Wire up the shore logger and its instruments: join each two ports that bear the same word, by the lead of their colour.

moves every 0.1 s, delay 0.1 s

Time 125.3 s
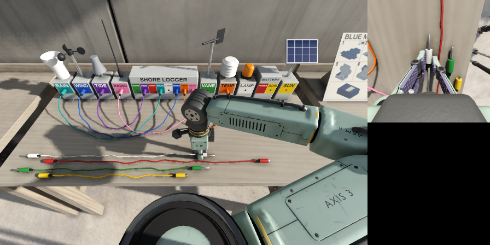C550 R514635326510599500496500400013e582555279 E500550

R500491499500499500500e499492497
R501481500500497500500e499487494
R503470502500492500500
R505467504500487500500
R511468509500483500500
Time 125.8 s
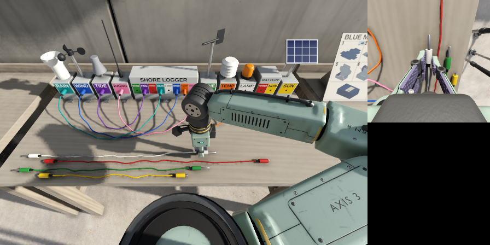C550 R515627326510599501504500400013e582551275 E500550

R517473515500481500500
R523481520499481500500
R526489523500481500500
R528495525500480500500
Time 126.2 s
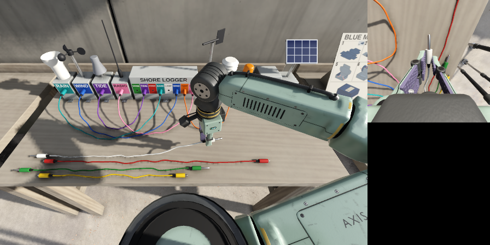C550 R522617333509600503530500404013e584552270 E500550

R528499524500481499500e504508495
R529500524500481499500e503507496
R529500525501480499500e502508498
R529500526501480500500e502510500
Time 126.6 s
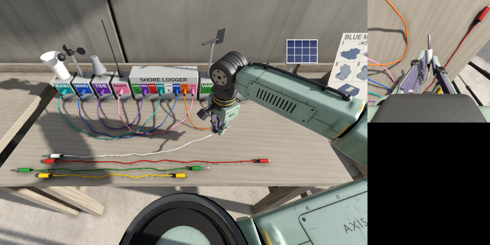C550 R534616343508600505554500416013e585555269 E500550

R529500526501480500500e502510501
R529500525501481500500e501509503
R528500524500481499500e501508504
R528500524500481499500e500507506
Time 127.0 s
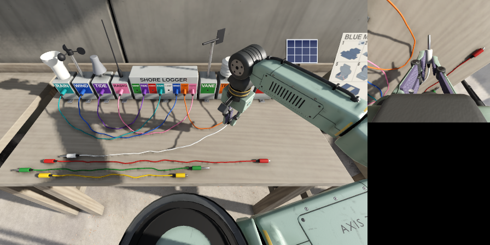C550 R545616353506600507575501434013e586559270 E500550

R528500525501481499500e499506508
R529500525501480500500e499507508
R528500525501480500500e498506511
R527500525500481500500
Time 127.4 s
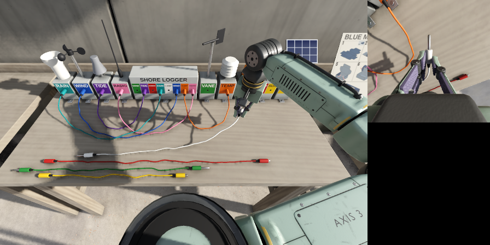C550 R557616364503600509590501457013e585562274 E500550

R527500526500481499500
R525503527501481499500
R523505528501481500500
R519509531501482500500
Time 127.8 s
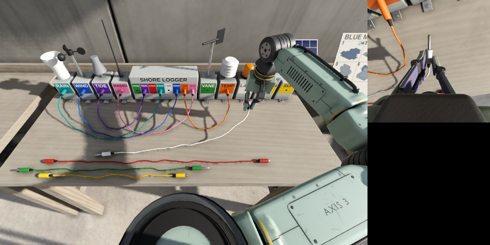C550 R568617375501600510598501483013e583565281 E500550

R513512531501485499500e490506526
R506512526501490499500e490503524
R502510520
R499506511
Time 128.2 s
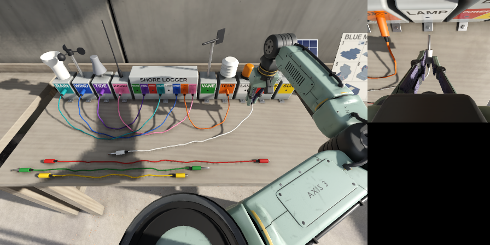C550 R572621386499600510600501501013e579567291 E500550

hold
hold
hold
R500499503
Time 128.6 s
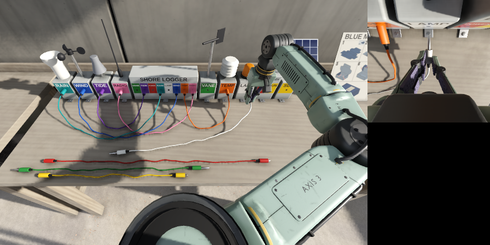C550 R572622388499599510600500501013e579568291 E500550

R499498506499500499500
R499498508
R500499509
R500500509
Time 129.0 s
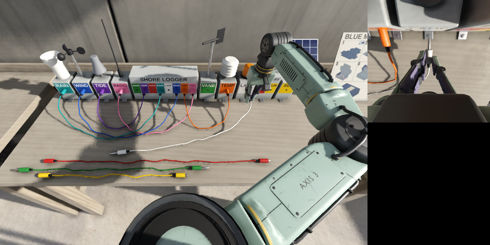C550 R572621390500600509600500501013e577567295 E500550

R500501509501500500500
R500500510
R501499510
R500499510
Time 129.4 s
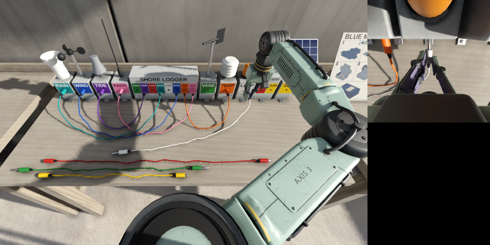C550 R572621394500600510600500501013e575568298 E500550

R500499510
R500500511
R501500511
R501500512503500500500
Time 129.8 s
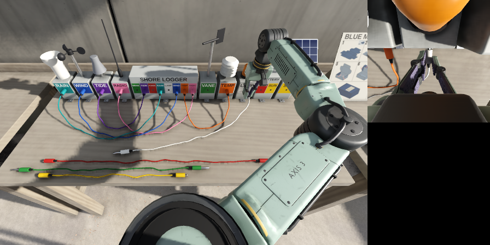C550 R572621397500600508600500501013e573568302 E500550

R501500512504500500500
R500500510504501499500
R500500508504501499500
hold
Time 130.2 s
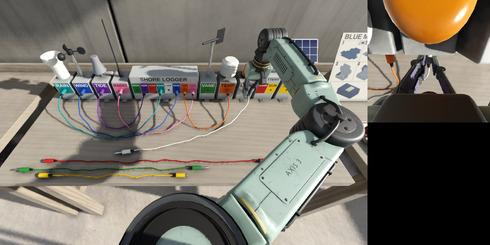C550 R572622399500599510600500501013e572569303 E500550

hold
R501500504501501500500
R501499501500501500512
R501499500
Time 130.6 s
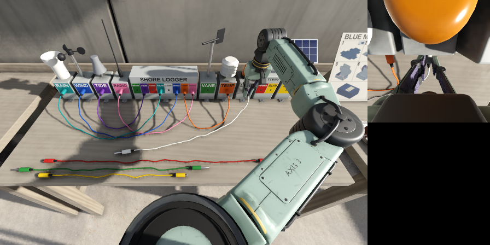C550 R572622399500600510600500501013e572569303 E500550

hold
R500500499500500500500
R499499499
R499492495e503492496
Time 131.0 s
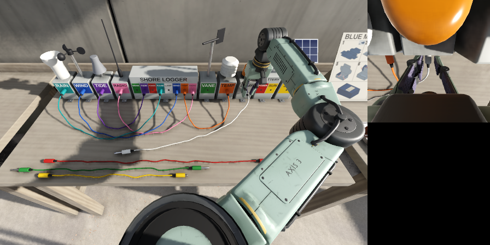C550 R572621399500600510600500501026e572569303 E500550

R497483490500500500519e506488490
R487478482500496500500e509486484
R474481476500491500500
R462487474500485500500
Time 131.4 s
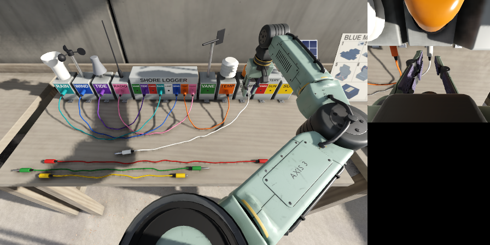C550 R568615394500599510600500505034e575564297 E500550

R455494473500482500500
R451501474499480501500e507500488
R450504475499479501500e505500491
R450504475499479500500e503501495
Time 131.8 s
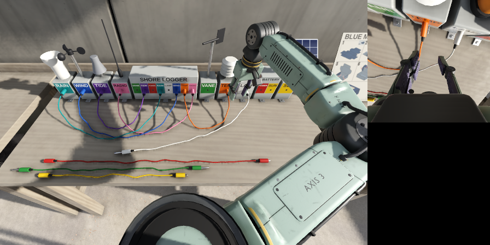C550 R550613383498599510596499529045e579564291 E500550

R450504475499480500500e501504499
R450504476499480501500e500504501
R451504476499480501500e498502504
R450503476499480501500
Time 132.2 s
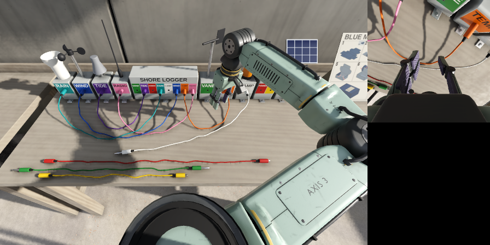C550 R531615373495600509584499555045e579565290 E500550

R450503476499479500500
R451504476499480500500e494503512
R452504476499480501500e493501513
R450504475499480501500e490501517
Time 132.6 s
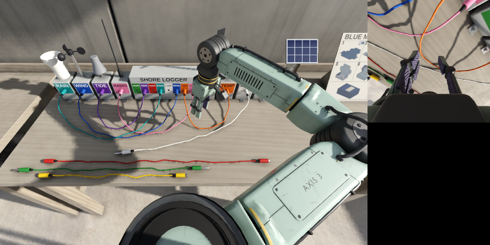C550 R510616362494600506565499576045e577565295 E500550

R451504476500480501500e488502519
R451504476500480500500e486503522
R451503475499480500500e484502524
R451503475499480500500e481502526
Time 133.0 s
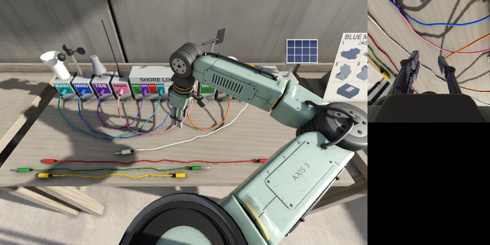C550 R490618352492600504540499592045e571566304 E500550

R451504476499480501500e477500527
R451504477500480501500
R452504476500480500500
R451504475500480500500
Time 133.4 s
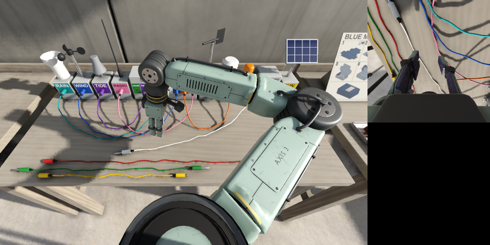C550 R470619342491600501513500599045e560566316 E500550

R451504475500480500500e463500530
R454507477500482501500e462501527
R461510481499484501500e466503522
R473514486499489501500
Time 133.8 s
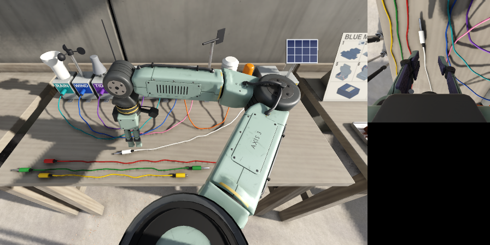C550 R451622332492600499486500599045e545567327 E500550

R486515493500495500500
R495511498
R499504500
hold
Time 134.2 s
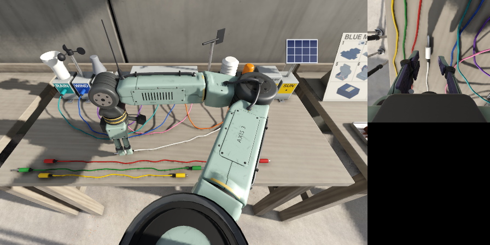C550 R446627329492600498479500598045e541568329 E500550

hold
R501506499500501501479
R501512499500502501500
R502516499
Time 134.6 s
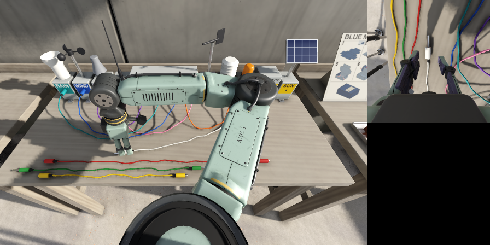C550 R446628329491600498480500598041e542570329 E500550

R501515499500502500500
R501512500
R500509500
R500506500
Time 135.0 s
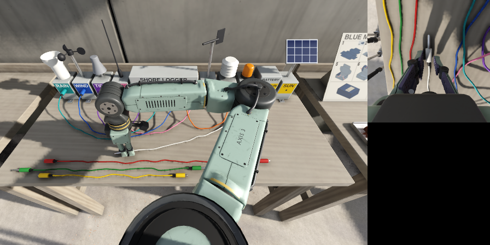C550 R447634329491600498482500598024e542573329 E500550

R500505500
hold
hold
R500501500500500500477
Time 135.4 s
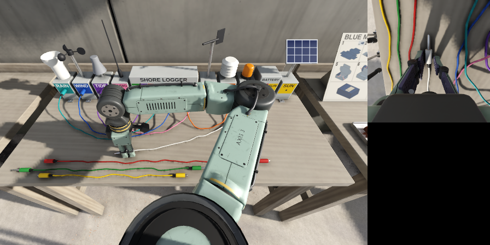C550 R446635329491600498482500598023e542574329 E500550

R500502500
hold
hold
hold
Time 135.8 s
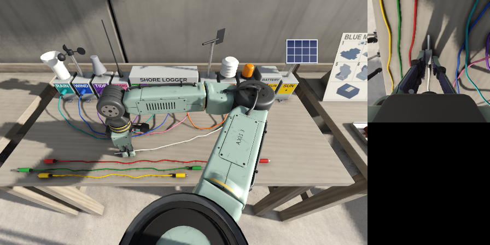C550 R446635329491600498482500598014e542574329 E500550

hold
hold
hold
hold
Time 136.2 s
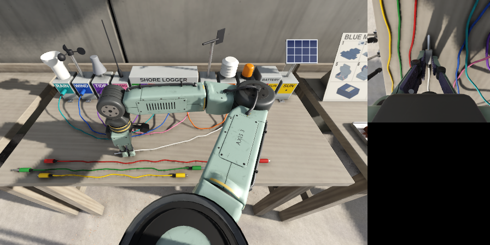C550 R446635329491600498482500598014e542574329 E500550

hold
R500490501500501500500e500492500
R500479501500504500500e501485499
R501471502500510500500
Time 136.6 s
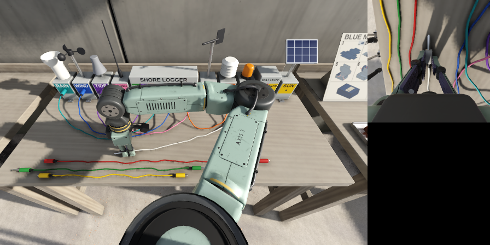C550 R447633329491600498483500599013e543571328 E500550

R503472503500515500500
R506473508500519500500
R509476512500520500500
R512481517500520500500
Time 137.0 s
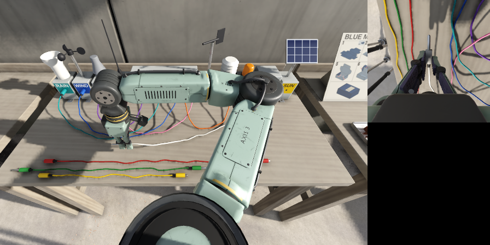C550 R448621331491600501505500600013e545565327 E500550

R514485520500520500500e510489492
R516491523500521500500e511490491
R517495524500521500500e512493491
R517499524500520500500e511496492
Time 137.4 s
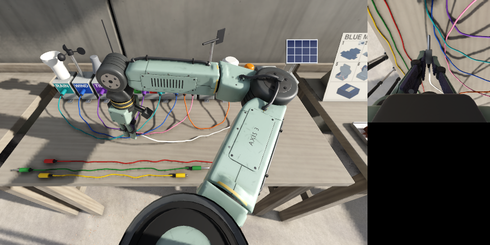C550 R454616340491600503534500594013e549561323 E500550

R517500524500520500500
R518500524500520500500
R518500525500520500500
R518500524500520499500
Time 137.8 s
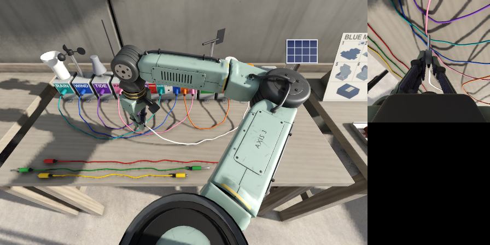C550 R461616349492600505559501581013e553561321 E500550

R518500525500521499500
R517500524500521500500e503494496
R517500524500521500500
R517500524501520500500
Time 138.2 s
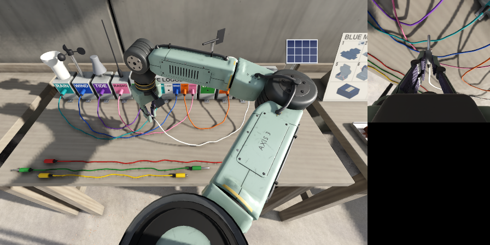C550 R468616360494600506580501560013e554559319 E500550

R517500524501520500500
R517501525500521500500
R516502525500520500500
R514503525500520500500e496496502
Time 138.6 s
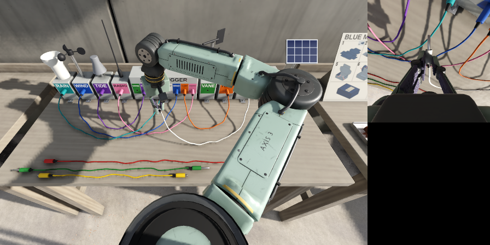C550 R475616370496600507594501535013e555560319 E500550

R512505526501520499500
R510507527501519499500
R507510527500517500500
R504511524500511500500
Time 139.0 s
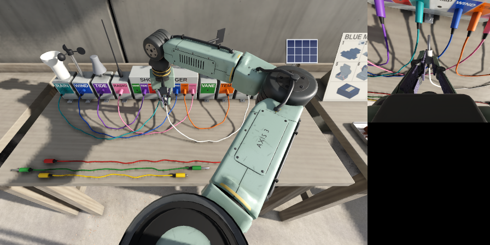C550 R480618381499600508600500508013e552559321 E500550

R502511521
R500507512
hold
R500500500
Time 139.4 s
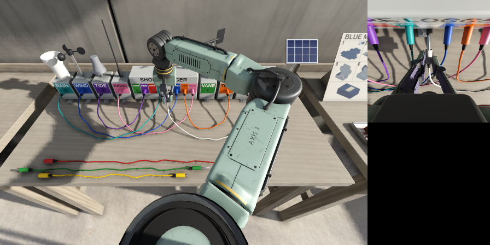C550 R480622388500600508600500501013e549562323 E500550

hold
hold
R500499503
R499499506
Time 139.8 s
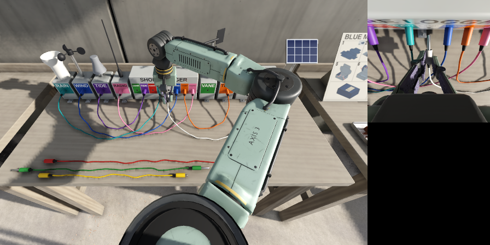C550 R480622388500600509600500501013e549562323 E500550

R499499509
R500500510501501500500e495498503
R501500511e495498503
R500500511e495499503
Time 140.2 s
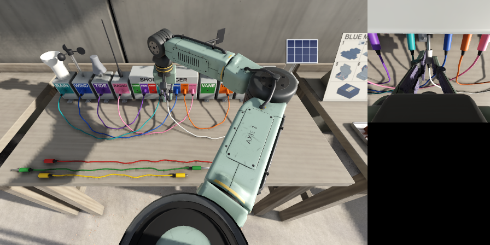C550 R480622391500600509600500501013e547561325 E500550

R500500512
R500500512
R500500513
R500500513
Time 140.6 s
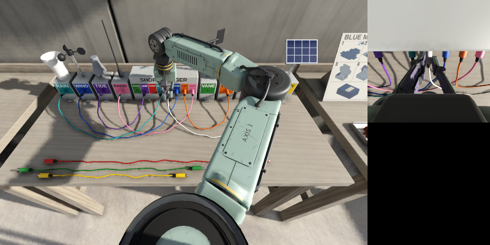C550 R480622395500600508600500500013e544562327 E500550

R500500512503500501500
R500501513504500501500
R500500510504500500500
R500500509504500500500
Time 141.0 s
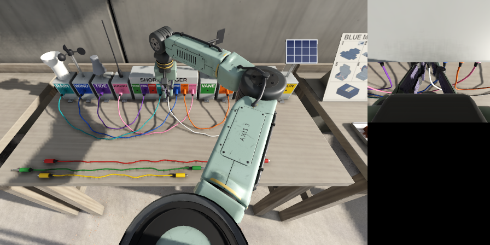C550 R480622398499600509600501501013e543563327 E500550

hold
hold
R500500504501500500500
R500500501500500500512
R500500500499500500500
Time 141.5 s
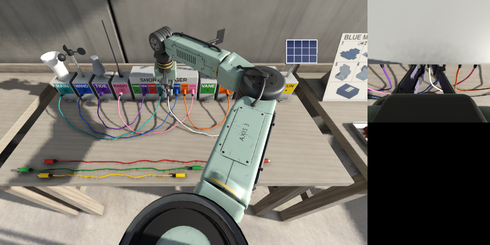C550 R480622398500600509600500501014e543563328 E500550

hold
hold
R500498499
R500492495
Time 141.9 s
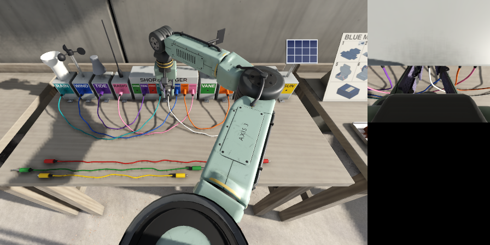C550 R480622398500600509600500501026e543563327 E500550

R498484490e504487495
R490479481501496500500
R479479473500491500518
R467487469500486500500
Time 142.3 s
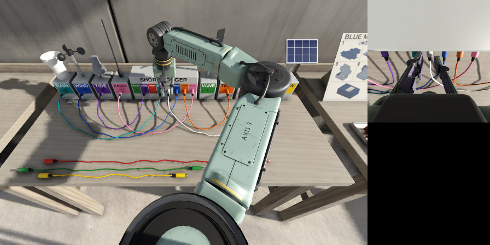C550 R477615393499600510600500504026e544558325 E500550

R460495468499483500500
R456501468499481500500e487499507
R456503469499481500500e483499509
R455504469500480500500e482499509
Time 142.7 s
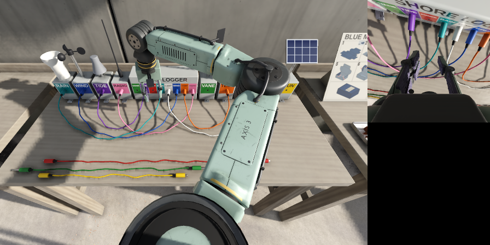C550 R462613380498600509596500528044e540557328 E500550

R455504469500480501500e480502510
R455504469500480500500e477503511
R456504469500481500500e475503511
R455504468500481500500e472503511
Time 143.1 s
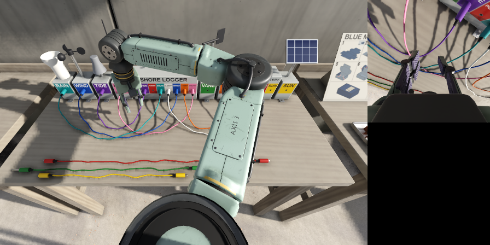C550 R443615367495600508585499553044e530558332 E500550

R455504468499481500500e471502510
R456503469499481500500
R457504469500481501500
R456504469500480501500
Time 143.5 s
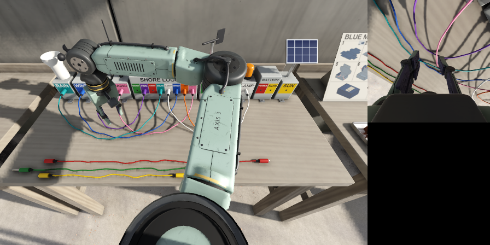C550 R425617354494600506567500574044e517559336 E500550

R457504470500481500500e463502506
R455503469500480500500e459502505
R455503468500480500500e459502503
R456504469500481501500e459503501
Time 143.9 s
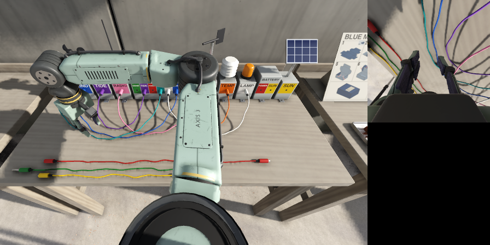C550 R407618341492600504544499590044e501560338 E500550

R456504469500481501500e457505499
R456504469500481500500e457506497
R457504469500481500500e455504494
R460507472500482500500e460505493
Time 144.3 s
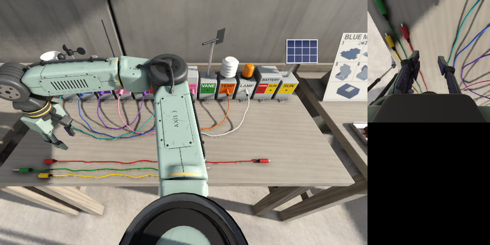C550 R390620328492600502518500598044e482562337 E500550

R465510476500485501500e466508493
R477515483500490501500e477508495
R488516491
R497510498
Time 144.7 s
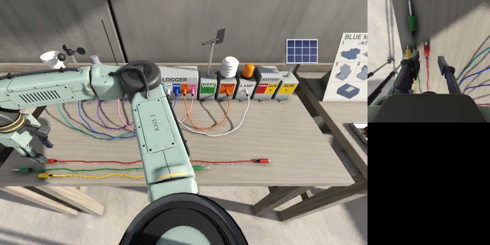C550 R377625319491600500499500600044e472565334 E500550

R499504500
hold
hold
R502505500500500500479
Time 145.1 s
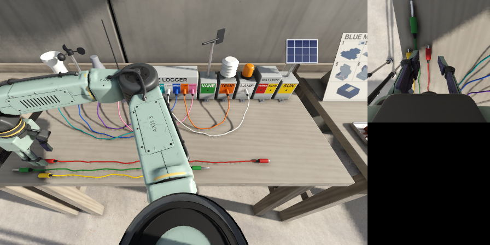C550 R377626319491600500499500600044e472566334 E500550

R503512499
R504517499
R503516500
R501513500
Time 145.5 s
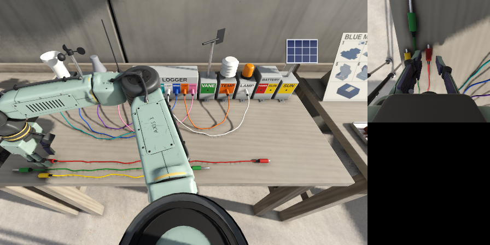C550 R378632318491600500499500600025e473569335 E500550

R500509500
R500507500
R500505500
hold
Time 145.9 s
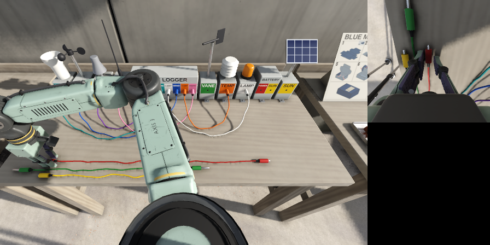C550 R378635319491600500499500600023e473570335 E500550

hold
R500501500499500500477
hold
R500502500
hold
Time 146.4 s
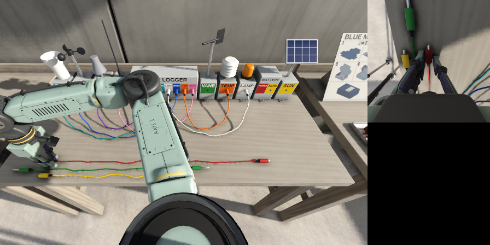C550 R378635318491600499499501600014e473571335 E500550

hold
hold
hold
hold
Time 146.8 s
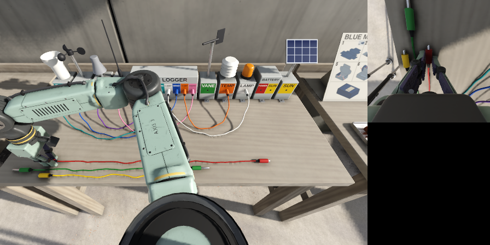C550 R378635318491600499499501600013e472571335 E500550

hold
hold
R500490500501501500500
R501478501501503500500e500485499
